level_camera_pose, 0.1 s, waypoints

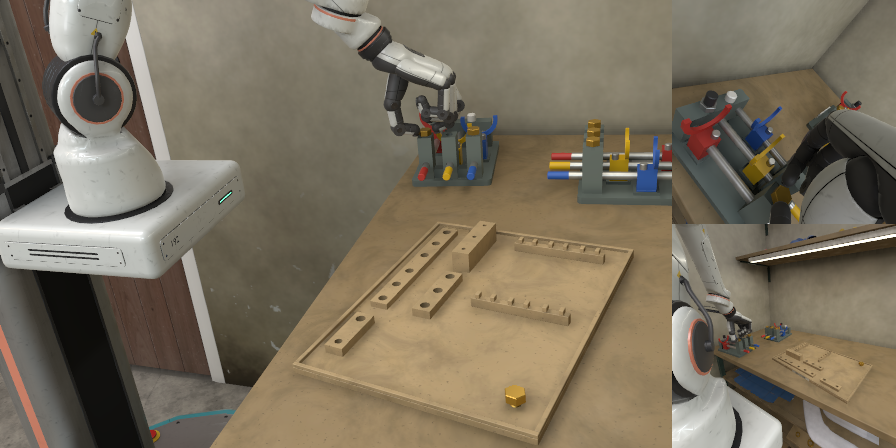R 113 446 1289, 0 100 0, 100 0 5, 9, tips 24 44 155, 25 88 157, 9 62 105, -14 57 94, -31 56 84. Base. Camera 541, -6 42 90, 99 13 0
R528611572500600500600500505009t500500500i500500500m500500500r500500500l500500500 B500500500

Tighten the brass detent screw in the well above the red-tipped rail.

R528611572500600500600500505007t500498500i500496500
